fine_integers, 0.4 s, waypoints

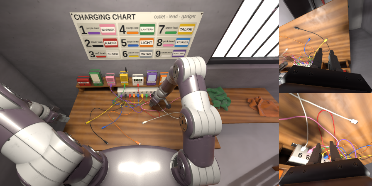R 478 -95 907, 17 25 -95, -77 63 3, 29. L 301 418 1026, 25 -19 -95, 49 87 -5, 24. Base. Head 0 52. Camera 17 1 1621, 61 0 -79, 0 -100 0
47760,-9497,90695,-12214,25927,2317,2889,30089,41807,102641,7064,27534,-1857,2365,0,0,0,-20,9078

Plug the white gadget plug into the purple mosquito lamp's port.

42800,-7293,90521,-17895,22753,3616,2889,30078,41813,102648,7061,27530,-1854,2337,0,2,0,-24,9074
